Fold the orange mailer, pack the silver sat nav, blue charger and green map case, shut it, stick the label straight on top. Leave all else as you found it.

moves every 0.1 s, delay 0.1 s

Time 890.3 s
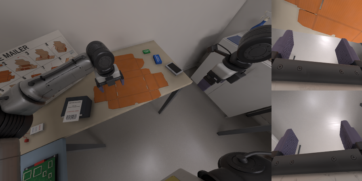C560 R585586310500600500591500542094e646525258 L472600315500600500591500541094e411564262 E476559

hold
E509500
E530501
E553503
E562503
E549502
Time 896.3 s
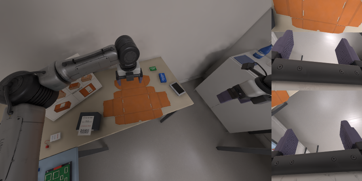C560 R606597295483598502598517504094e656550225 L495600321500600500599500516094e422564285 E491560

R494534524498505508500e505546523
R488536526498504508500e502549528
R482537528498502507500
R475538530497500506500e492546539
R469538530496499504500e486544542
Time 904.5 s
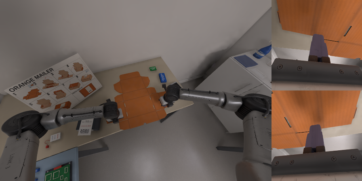C560 R558664310500600501595500530000e629592280 L470663284500600500595500530000e392601264 E491560

R516510478499502500500 L497511477500502500500
R511510487 L498509485
R505506495500501500500 L499505493
R502502499
hold
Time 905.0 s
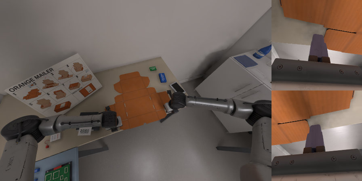C560 R563667303500600500596500528000e634593275 L469667276500600500596500528000e391604261 E491560

hold
R500503500 L500504500
R500507499 L500507499e502500501
R500509498 L500509498
R500509498 L501508499
R499509499 L502509500
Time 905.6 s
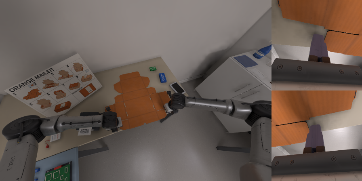C560 R563670303499600500596501528000e634595275 L469670276500600500596500528000e391605261 E491560

R498508499 L503508501
R495505499 L505505502
R493502498 L507503502
R492502498 L508503502
R494501498500500501500 L507503502
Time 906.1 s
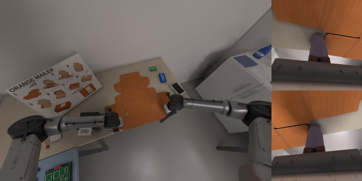C560 R561672303500600500596500528000e632596276 L471672276499600500596501528000e394607262 E491560

R495500498498500507500 L506503501
R495498497496500515500
R494497497494499519500
R494496497494499520500
R493496497495500520500
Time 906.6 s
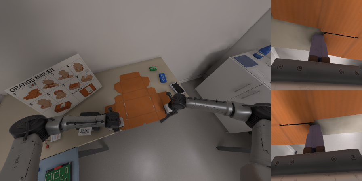C560 R560672302482598494594519527000e637595271 L471672277499600500596501528000e394607262 E491560

R492496497495500520500
R491497497494499521500
R490497497494499521500
R489497496495500519500
R487495495496500515500
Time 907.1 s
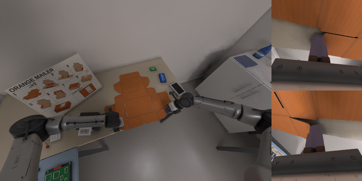C560 R559670302450586485582552524000e641595264 L471672277498600500596502528000e394607262 E491560

R485493495498500507500e499499503
R485490495501500499500
R488485497502500493500
R485486495502500492500
R482489495502500493500
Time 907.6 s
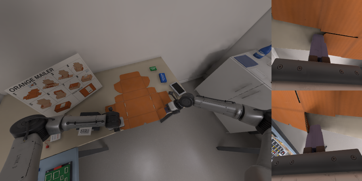C560 R552664300448584485581554523000e640593267 L472672277499600500596501528000e394607262 E491560

R480493494502500494500
R478498493502499495500
R478501493502500495500
R480505494502500492500
R481508494503500488500
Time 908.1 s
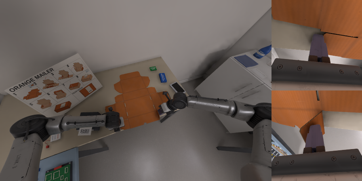C560 R541662297457589488586545525000e633596275 L472672277499600500596501528000e394607262 E491560

R484512495504500484500
R488515496505500482500
R494518499505500482500
R499518500505500483500e473507518
R502512500503500489500
